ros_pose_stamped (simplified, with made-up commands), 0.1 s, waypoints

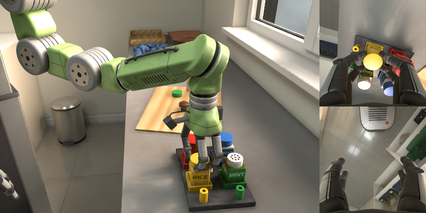R 383 -68 137, 0 0 -100, 0 100 0, 126, tips 18 -74 147, 18 74 147, -18 74 147, -18 -74 147. L 525 385 96, 0 0 -100, -94 34 0, 28, tips 19 22 146, 18 -22 146, -18 -21 147, -18 22 146. Base. Camera 869 -15 508, -69 56 -46, 64 77 -2
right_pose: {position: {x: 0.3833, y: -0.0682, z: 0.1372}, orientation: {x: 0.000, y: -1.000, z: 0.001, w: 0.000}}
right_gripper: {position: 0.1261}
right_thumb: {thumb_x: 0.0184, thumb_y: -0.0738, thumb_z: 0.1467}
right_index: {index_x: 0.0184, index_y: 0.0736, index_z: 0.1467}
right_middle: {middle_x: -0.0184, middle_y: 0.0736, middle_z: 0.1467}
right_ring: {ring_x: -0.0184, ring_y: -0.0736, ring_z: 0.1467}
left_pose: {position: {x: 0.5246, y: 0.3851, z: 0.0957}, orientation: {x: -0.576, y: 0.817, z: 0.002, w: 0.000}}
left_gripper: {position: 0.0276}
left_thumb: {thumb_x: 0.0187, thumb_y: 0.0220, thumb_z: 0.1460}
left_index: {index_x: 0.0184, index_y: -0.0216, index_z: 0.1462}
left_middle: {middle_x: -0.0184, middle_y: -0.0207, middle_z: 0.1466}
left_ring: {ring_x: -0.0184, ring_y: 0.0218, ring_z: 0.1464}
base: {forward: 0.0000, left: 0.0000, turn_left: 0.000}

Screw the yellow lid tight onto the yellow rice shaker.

right_pose: {position: {x: 0.3829, y: -0.0684, z: 0.1373}, orientation: {x: 0.000, y: -1.000, z: 0.000, w: 0.000}}
left_pose: {position: {x: 0.5240, y: 0.3854, z: 0.0961}, orientation: {x: -0.276, y: 0.961, z: 0.001, w: 0.000}}
left_gripper: {position: 0.0128}
left_thumb: {thumb_x: 0.0185, thumb_y: 0.0178, thumb_z: 0.1447}
left_index: {index_x: 0.0184, index_y: -0.0146, index_z: 0.1441}
left_middle: {middle_x: -0.0184, middle_y: -0.0138, middle_z: 0.1446}
left_ring: {ring_x: -0.0184, ring_y: 0.0136, ring_z: 0.1441}
base: {forward: 0.0000, left: -0.0004, turn_left: 0.000}
